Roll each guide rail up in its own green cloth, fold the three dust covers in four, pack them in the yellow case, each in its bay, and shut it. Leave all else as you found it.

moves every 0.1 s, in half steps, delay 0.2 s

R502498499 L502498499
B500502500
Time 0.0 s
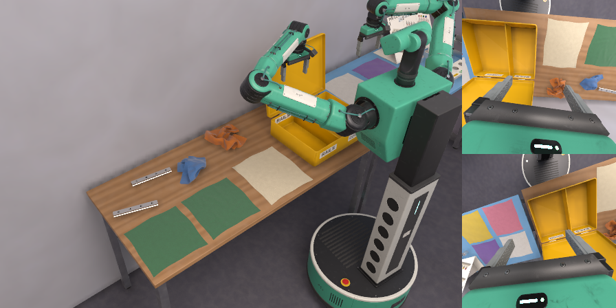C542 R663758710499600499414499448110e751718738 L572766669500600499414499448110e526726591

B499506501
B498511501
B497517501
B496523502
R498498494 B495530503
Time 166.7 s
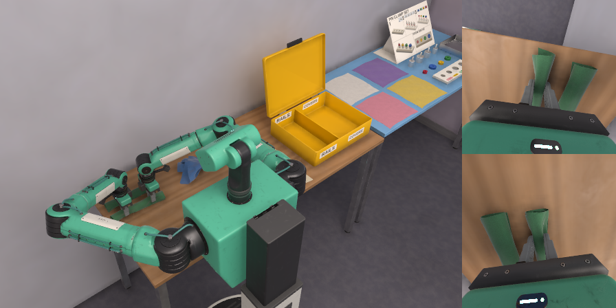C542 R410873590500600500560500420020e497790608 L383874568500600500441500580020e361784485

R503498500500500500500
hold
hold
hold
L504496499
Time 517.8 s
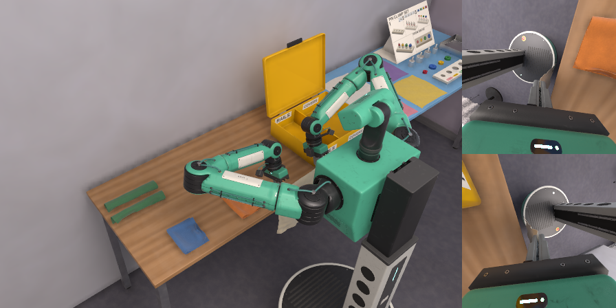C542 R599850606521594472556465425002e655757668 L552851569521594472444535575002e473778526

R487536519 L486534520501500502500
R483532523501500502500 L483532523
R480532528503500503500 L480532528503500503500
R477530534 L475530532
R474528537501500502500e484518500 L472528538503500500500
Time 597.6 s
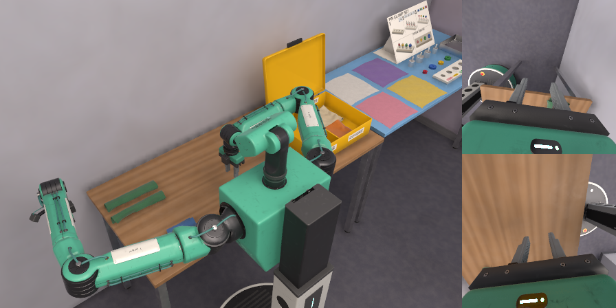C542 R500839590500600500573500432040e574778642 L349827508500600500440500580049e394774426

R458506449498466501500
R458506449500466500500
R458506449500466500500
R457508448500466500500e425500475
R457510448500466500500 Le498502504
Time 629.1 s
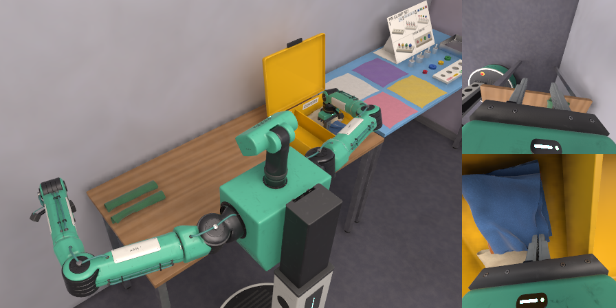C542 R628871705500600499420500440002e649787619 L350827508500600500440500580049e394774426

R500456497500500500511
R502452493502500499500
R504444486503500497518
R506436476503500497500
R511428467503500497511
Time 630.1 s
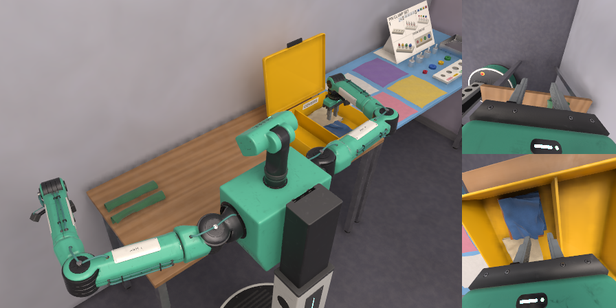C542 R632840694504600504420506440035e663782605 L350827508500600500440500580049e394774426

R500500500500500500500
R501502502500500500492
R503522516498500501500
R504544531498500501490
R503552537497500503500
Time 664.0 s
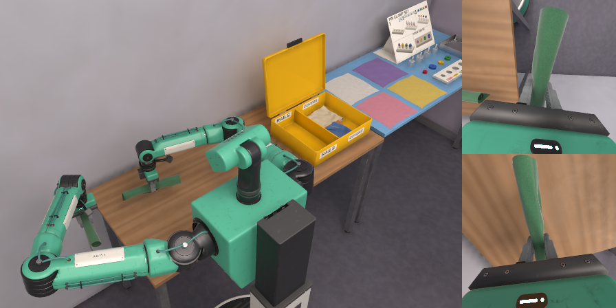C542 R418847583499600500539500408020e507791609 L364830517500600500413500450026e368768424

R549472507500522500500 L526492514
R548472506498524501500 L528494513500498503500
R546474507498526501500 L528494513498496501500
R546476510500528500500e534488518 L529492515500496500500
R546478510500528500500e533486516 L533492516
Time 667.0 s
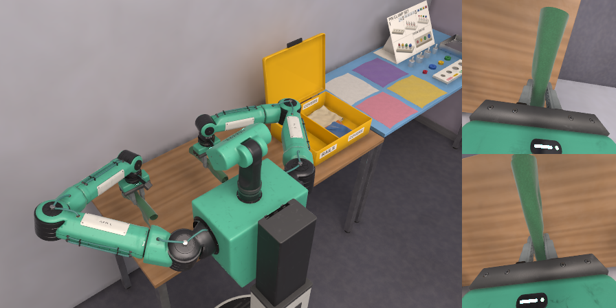C542 R476828596500600499420499440020e564783627 L408829544500600500420500440026e367756462

hold
B500499500
B500497500
B500496500
B500495500
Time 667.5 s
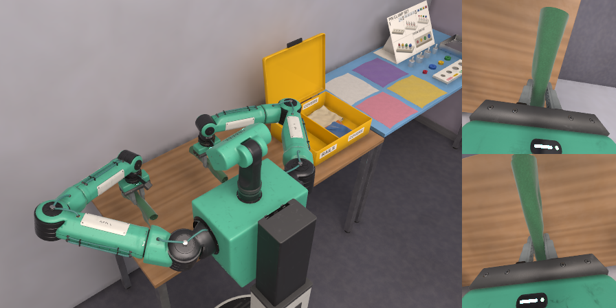C542 R477828596499600500420499440020e565783627 L409829544500600500420500440026e368756463

B500493500
B500492500
B500491500
B500490500
B500490500
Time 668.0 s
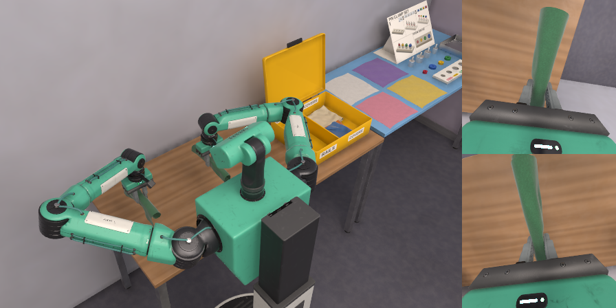C542 R480828599499600500420499440020e568783629 L412829547500600500420500440026e371756465

B500490500
B500490500
L502494499500498500500 B500491500
B500491500
B500492500
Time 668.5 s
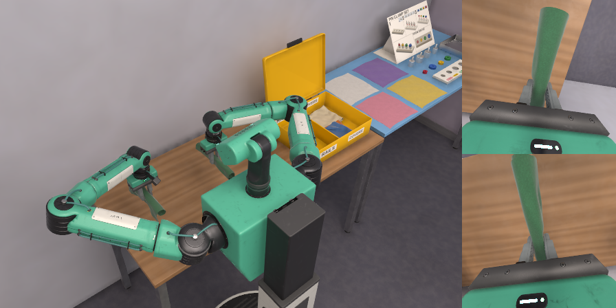C542 R485828602499600500420499440020e572783633 L416829550500600500420500440026e375756468

B500494500
B500495500
B500496500
hold
hold
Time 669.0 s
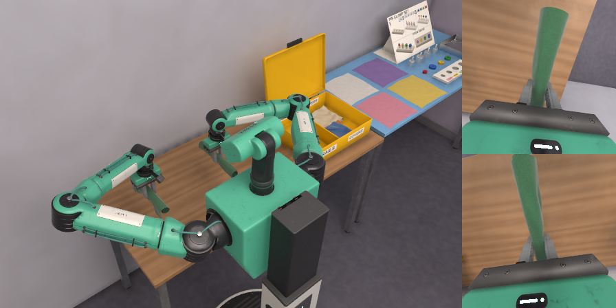C542 R487828604499600500420499440020e575783635 L419829552500600500420500440026e378756470

B500499500
B500497500
B500495500
L504494499 B500494500
B500493500
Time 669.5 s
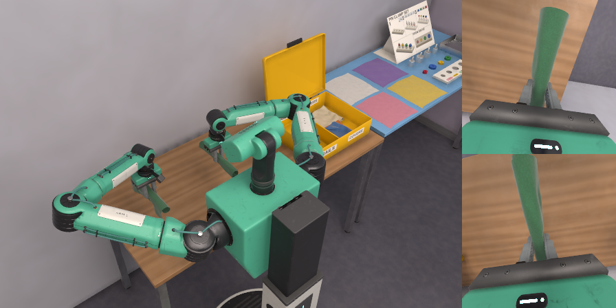C542 R488828605499600500420499440020e576783636 L420829553500600500420500440026e379756471

B500492500
B500491500
B500491500
B500490500
B500490500
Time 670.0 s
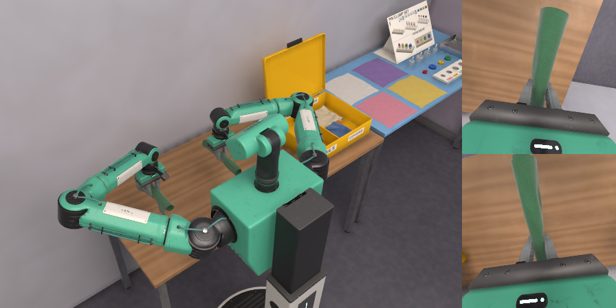C542 R492828608499600500420499440020e579783638 L423829556500600500420500440026e383756474

B500490500
B500491499
B500492500
B500492500
B500493500
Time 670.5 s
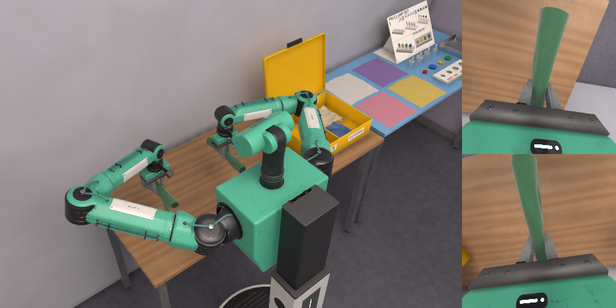C542 R496828611499600500420499441020e584783641 L428829559500600500420500440026e387756477

B500495500
B500497500
hold
B500499500
B500498500
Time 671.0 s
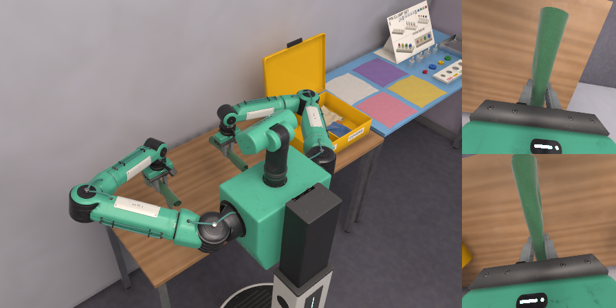C542 R498828612499600500420499441020e585783643 L430829560500600500420500440026e389756479

B500497500
B500496500
B500494500
B500493500
B500492500
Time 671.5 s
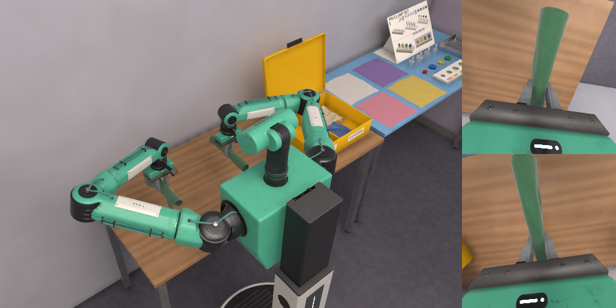C542 R499828613499600500420499441020e587783644 L431829561500600500420500440026e390756480

B500491500
B500490500
B500490500
B500490500
B500490500
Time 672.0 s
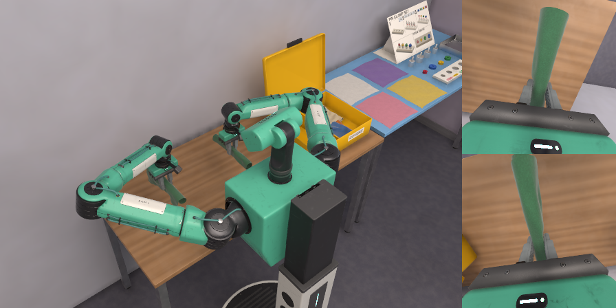C542 R504828617499600500420499441020e591783647 L436829565500600500420500440026e394756483

B500491500
B500492500
B500493500
B500494500
B500495500
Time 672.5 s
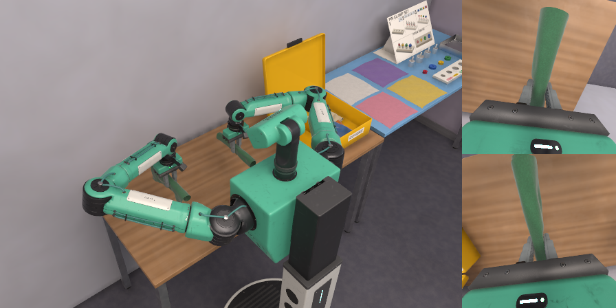C542 R508828620499600500420499441020e595783650 L439829568500600500420500440026e398756486

B500496500
hold
hold
B500499500
B500497500
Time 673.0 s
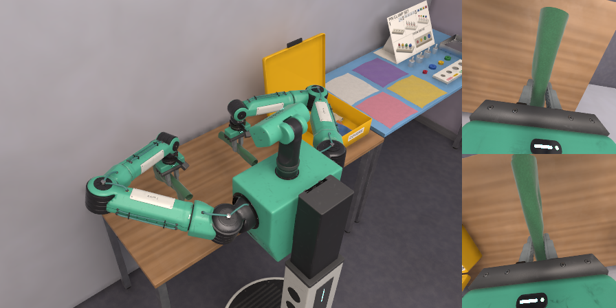C542 R509828621499600500420499441020e596783651 L441829569500600500420500440026e399756487

B500495500
B500494500
B500492500
B500491500
B500491500
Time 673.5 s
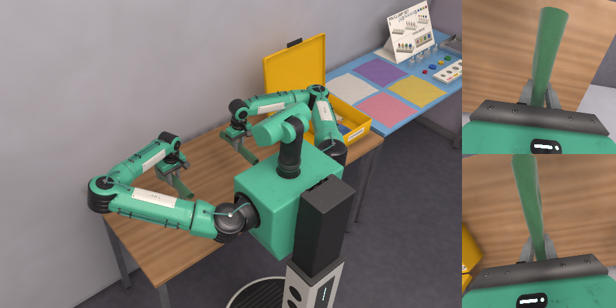C542 R511828622499600500420499441020e599783653 L443829570500600500420500440026e402756489

B500491499
B500490500
B500490500
B500490500
B500491500
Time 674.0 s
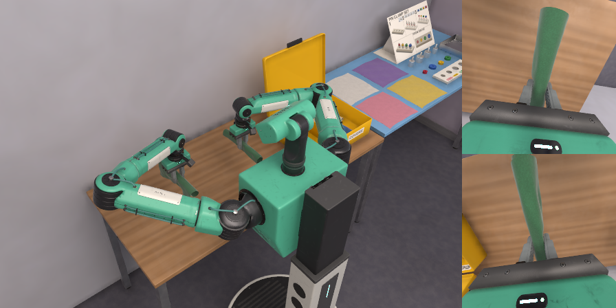C542 R515828626499600500420499441020e603783656 L447829574500600500420500440026e406756492

B500492500
B500493500
B500494500
B500495500
B500497500
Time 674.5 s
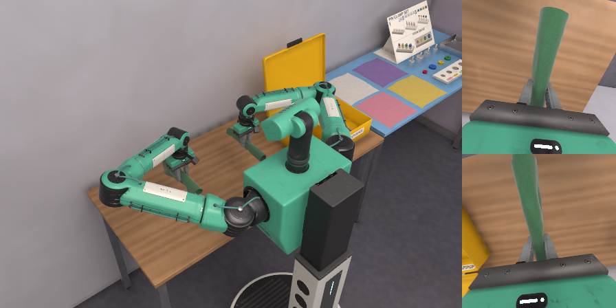C542 R519828628499600500420499441020e606783659 L450829576500600500420500440026e409756495

hold
B500499500
B500498500
B500497500
B500495500
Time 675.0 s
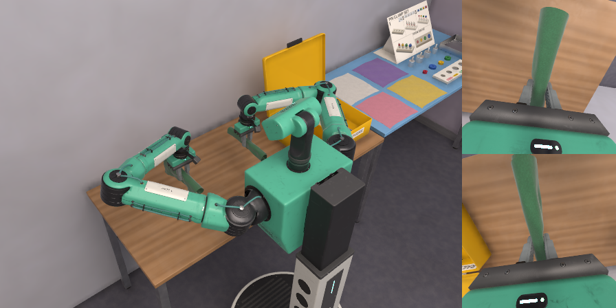C542 R520828629499600500420499441020e607783660 L451829577500600500420500440026e410756495

B500493500
B500492500
B500492500
B500491500
B500490500
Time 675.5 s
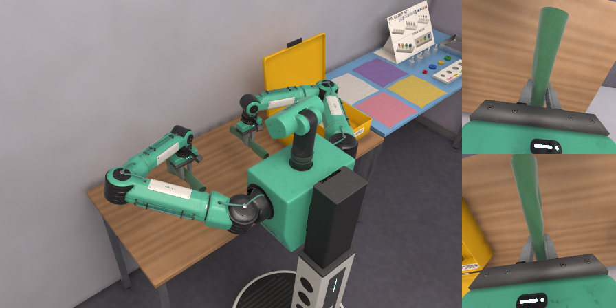C542 R523828631499600500420499441020e610783662 L454829579500600500420500440026e413756498

B500490500
B500490499
B500491499
B500491500
B500492500
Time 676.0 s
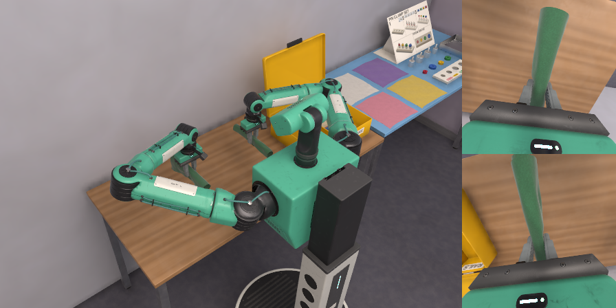C542 R527828635499600500419499441020e615783665 L459829583500600500420500440026e418756501

B500493500
B500494500
B500495500
hold
hold
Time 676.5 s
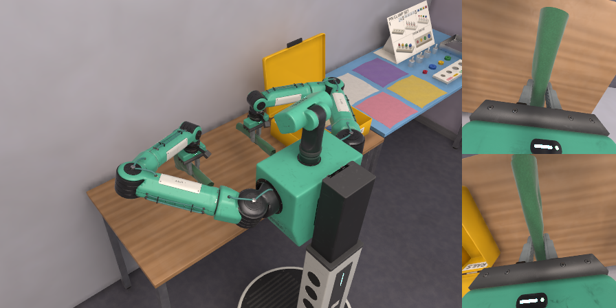C542 R530828637499600500419499441020e618783667 L462829585500600500420500440026e421756503

B500499500
B500498500
B500496500
B500495500
B500494500
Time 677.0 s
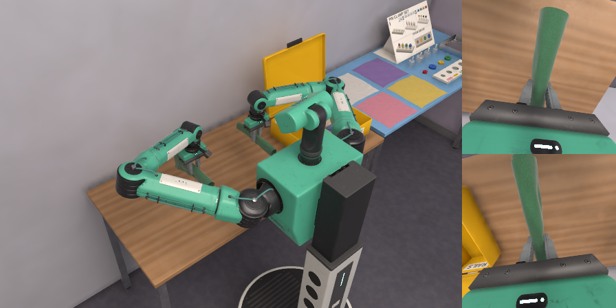C542 R531828637499600500419499441020e619783668 L462829586500600500420500440026e421756504

B500492500
B500491500
B500491500
B500490500
B500490500
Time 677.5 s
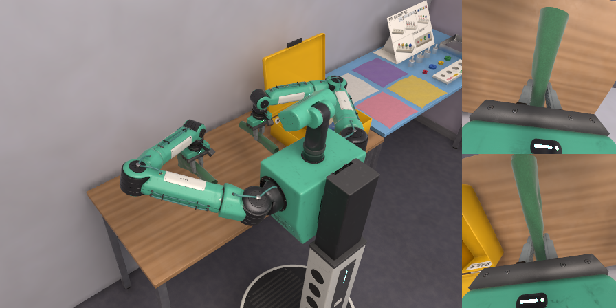C542 R534828640499600500419499441020e622783671 L466829588500600500420500440026e425756507

B500490500
B500491500
B500491500
B500492500
B500493500
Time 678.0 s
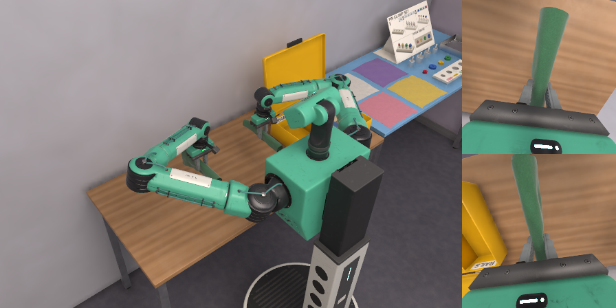C542 R539828643499600500419499441020e626783674 L470829592500600500420500440026e429756510

B500494500
B500495500
hold
hold
B500499500
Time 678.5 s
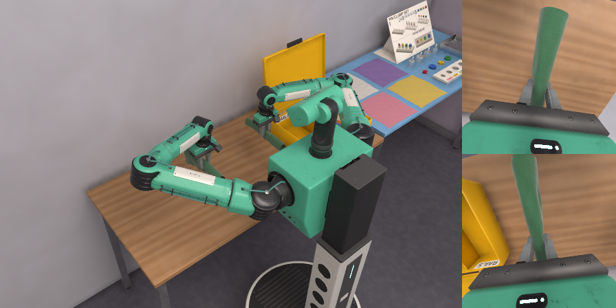C542 R541828645499600500419499441020e629783676 L473829593500600500420500440026e431756512

B500498500
B500496500
B500495500
B500493500
B500492500
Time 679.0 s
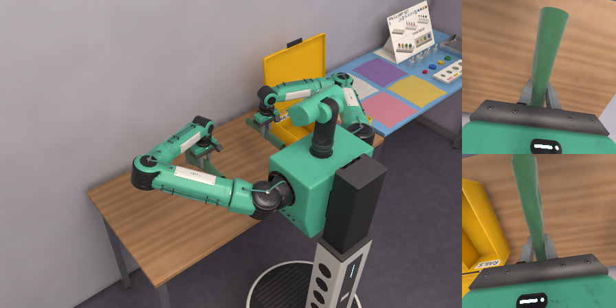C542 R542828646499600500419499441020e630783676 L474829594500600500420500440026e433756513

B500492500
B500491500
B500490500
B500490500
B500490500
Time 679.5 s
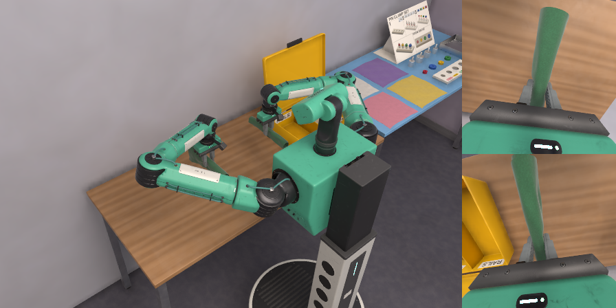C542 R546828649499600500419499441020e634783679 L477829597500600500420500440026e436756516

B500490500
B500491500
B500492500
B500493500
B500495500
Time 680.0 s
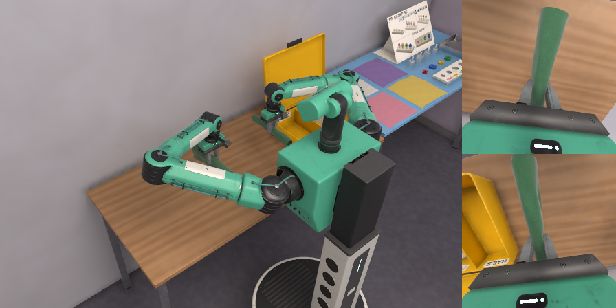C542 R550828652499600500419499441020e638783683 L482829600500600500420500440026e441756519

B500496500
hold
hold
B500499500
B500497500
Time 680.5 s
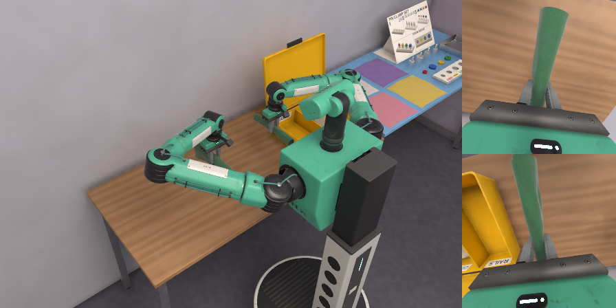C542 R552828653499600500419499441020e639783684 L483829602500600500420500440026e442756520

B500496500
B500495500
B500493500
B500492500
B500491500
